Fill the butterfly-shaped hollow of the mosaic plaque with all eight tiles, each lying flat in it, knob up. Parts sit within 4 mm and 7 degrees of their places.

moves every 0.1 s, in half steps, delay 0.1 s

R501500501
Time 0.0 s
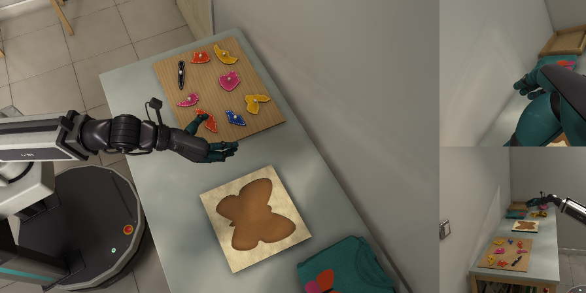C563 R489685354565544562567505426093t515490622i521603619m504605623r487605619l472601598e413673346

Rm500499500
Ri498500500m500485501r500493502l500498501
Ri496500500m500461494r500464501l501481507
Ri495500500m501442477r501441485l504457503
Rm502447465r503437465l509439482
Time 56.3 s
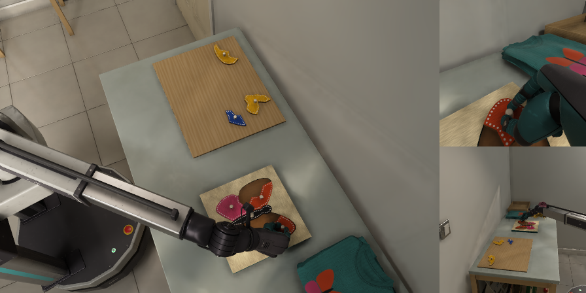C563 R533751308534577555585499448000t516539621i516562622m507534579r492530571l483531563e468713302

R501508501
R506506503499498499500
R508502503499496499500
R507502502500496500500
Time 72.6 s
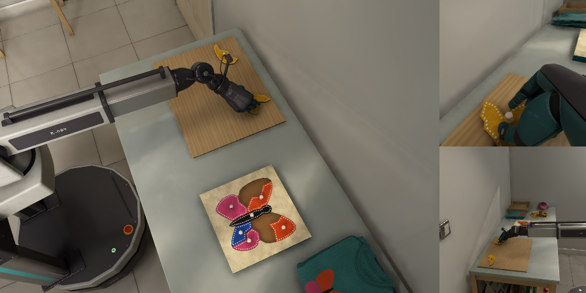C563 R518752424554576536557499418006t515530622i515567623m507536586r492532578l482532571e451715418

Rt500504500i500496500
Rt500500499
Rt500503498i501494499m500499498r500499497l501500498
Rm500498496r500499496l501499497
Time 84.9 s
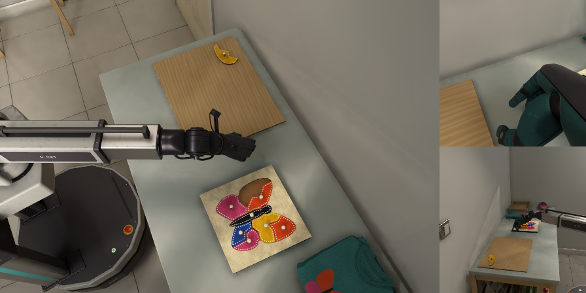C563 R508743382518578560593506465014t515524622i515571623m507537586r492531578l482532570e448704359

R483500604500490497500
R483500604500490497500
R483500604501490499500
R481500606501490499500
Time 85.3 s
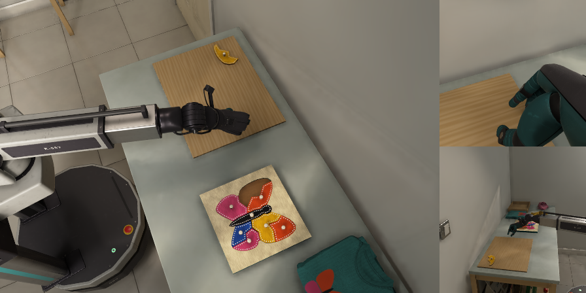C563 R504743405515578561596504472014t515524622i515571623m507537586r492531578l482532570e445705377

R481500606500490497500
R483502604500490497500
R483502604501490499500
R483500604501492499500
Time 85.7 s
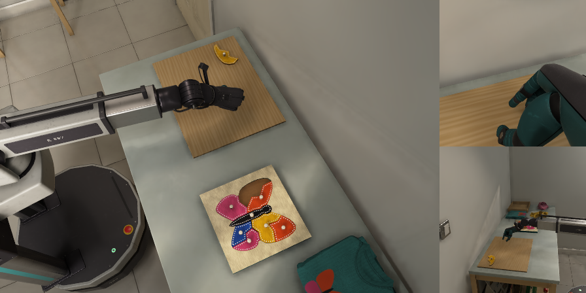C563 R500743429512577562598503479014t515524622i515571623m507537586r492531578l482532570e443705394

R483500604501492499500
R481502606500490497500
R481504606500490497500
R483504601501490499500
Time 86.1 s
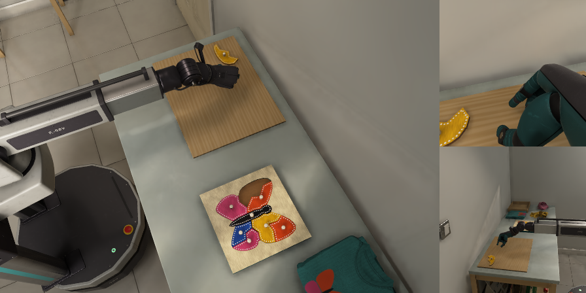C563 R496743453508577563599501485015t515524622i515571623m507537586r492531578l482532570e441706413

R483506596501490499500
R485510586501492499500
R488516569501494499500
R493524545501496499500
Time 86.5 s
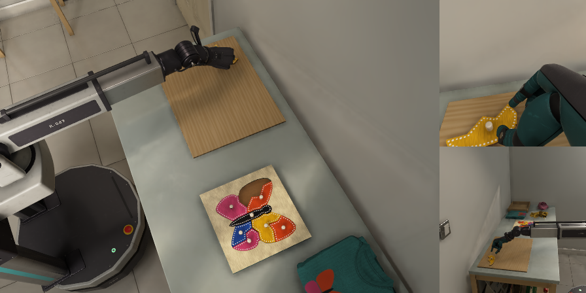C563 R492745474505577563600500492015t515524622i515571623m507537586r492531578l482532570e440708429

R496526523
R500516508
R501506501
hold
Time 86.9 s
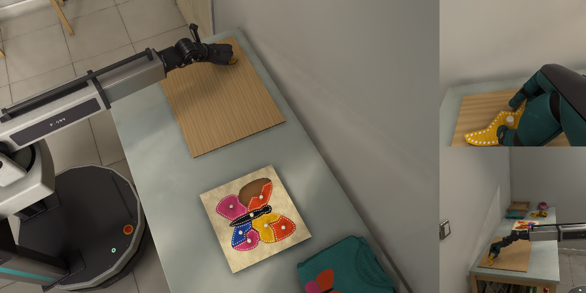C563 R491749481504577564600499494015t515524622i515571623m507537586r492531578l482532570e439712435

hold
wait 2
R500500497
R502500496
hold
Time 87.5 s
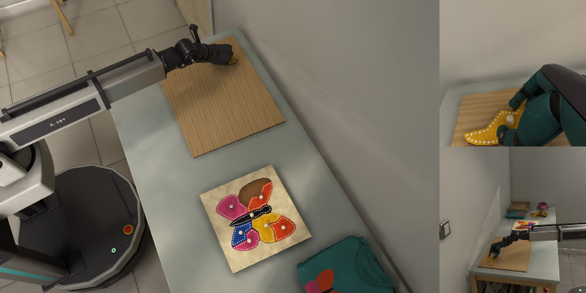C563 R490749481504577564600499494015t515524622i515571623m507537586r492531578l482532570e439712435

hold
hold
R501508499t500504500i500493499
R501518499t501507500i501492499
R501518499t500510500
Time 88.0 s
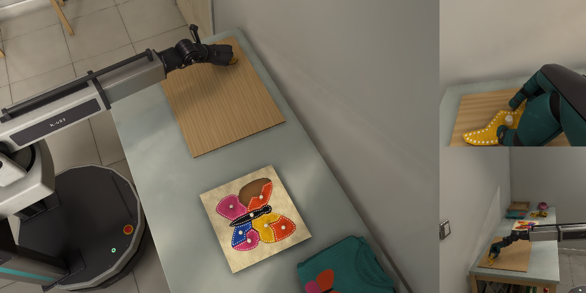C563 R491750481504577564600499494013t515524622i515570623m507537586r492531578l482532570e439713434

R501514499t500510500i501495499
Rt500504500i501495499
Rt500504500
Rt500501499i500504501
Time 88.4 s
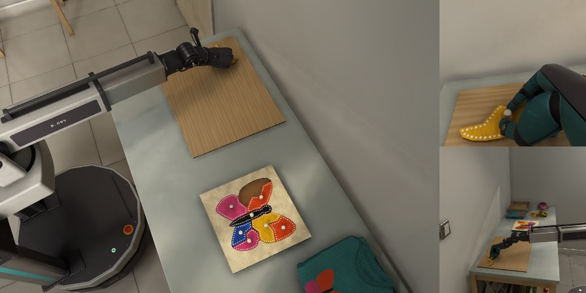C563 R491753481504577564600499494000t516535622i516562622m507537586r492531578l482532570e440715434

Rt500502499i499504501m500498497r500499496l501499498
Rt500503498i500502500m500498496l501499496
Rt500503499i500498500m500498496r500499496
Rt500503500m500499496r500499496l501500497
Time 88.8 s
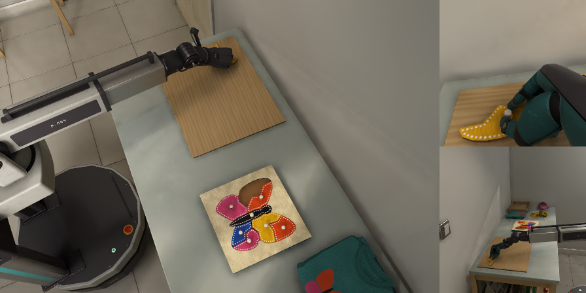C563 R491753481504577564600499494000t516537621i516564623m507535584r492530576l482532568e440715434

Rt499500501i499501500m500502504r499501503l500501504
Rt499498501i499503500
Rt500501500i500499500m500501503r500501502l500501503
Rt500504499i500496499m500499497r500499497l501500498
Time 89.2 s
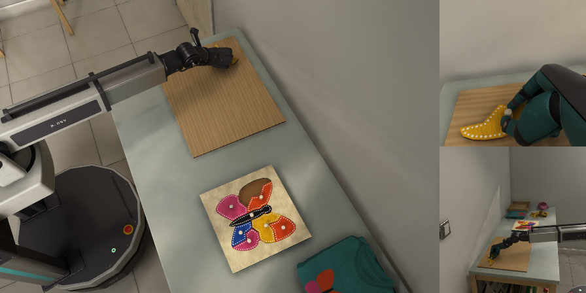C563 R491753481504577564600499494000t515537622i515564622m507536585r491531577l482532569e440715434

Ri501495499l501499497
Rm500498496r500499496l501499496
Rm500499496r500499496
R501496499m500499496
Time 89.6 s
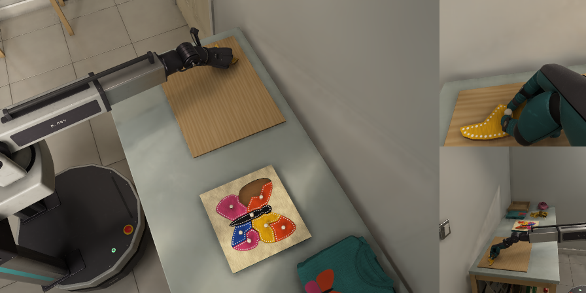C563 R491753481504577564600499494000t515539621i516562622m507535582r491530574l483531566e440715434

R501492499r500500497l501500499
R502480493r500500497
R503470483500504500500
R505468462500512500500
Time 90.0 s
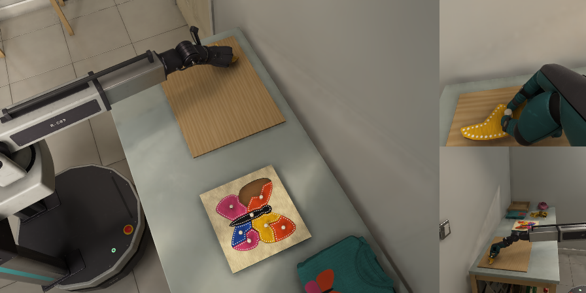C563 R491750479505577564600499494000t515538621i516562622m507534579r492530572l483531564e440713434

R509472439500520500500
R511478421500526500500
R513484408500530500500
R514490401500532500500
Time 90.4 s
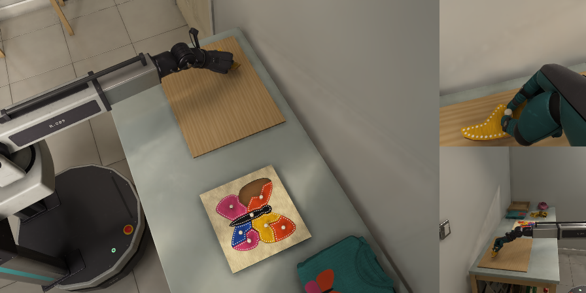C563 R493744465515577562597499477000t515538621i516562622m507534579r492530572l483531563e437708426

R513494400500532500500
R513496397500534500500
R513496400499534501500
R516498397499534501500
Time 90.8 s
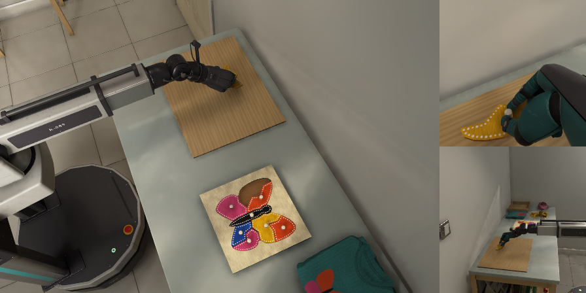C563 R496742442530576557589499454000t515538621i516562622m507534579r492530572l483531563e433707415

R517500399499534499500
R514500401499534499500
R514500399499536501500
R516502400499536501500
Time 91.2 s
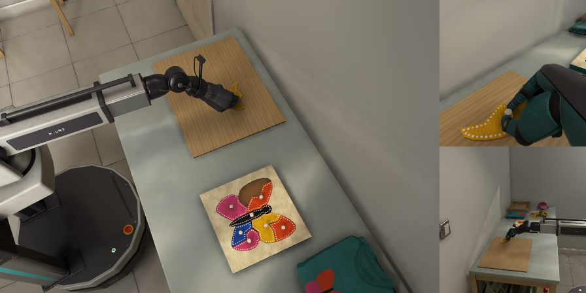C563 R499742419544576548574499433000t515538621i516562622m507534579r492530571l483531563e432706404

R517502399500534500500t501504499i500498500
R516502400500534500500
R516502400497536500500
R516502400497536500500
